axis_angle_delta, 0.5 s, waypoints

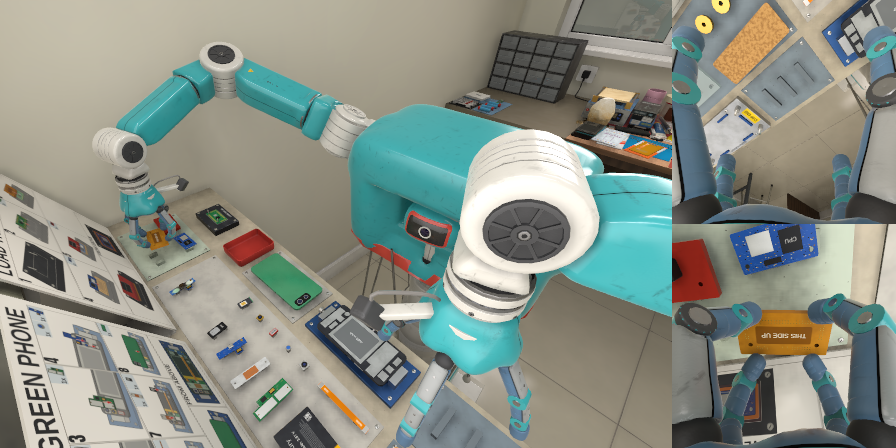R 455 -501 62, 1 0 -100, 86 52 1, 48, tips 0 -30 123, 31 0 123, 0 31 123, -30 0 122. L 417 167 238, 0 0 -100, 0 -100 0, 126, tips 0 73 123, 73 0 123, 0 -73 123, -73 0 123. Base. Camera 622 195 565, -59 -52 -62, -67 74 2

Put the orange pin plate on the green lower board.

right position: -11.5 -1.2 0.6; rotation: 0.01 0.07 1.00 7.6; gripper: 3.3; thumb: 0.0 0.2 -0.1; index: -0.6 0.0 -0.2; middle: 0.0 -0.5 -0.2; ring: 0.5 0.0 -0.1
left position: 0.0 0.0 0.0
base: 0.0 0.0 0.0
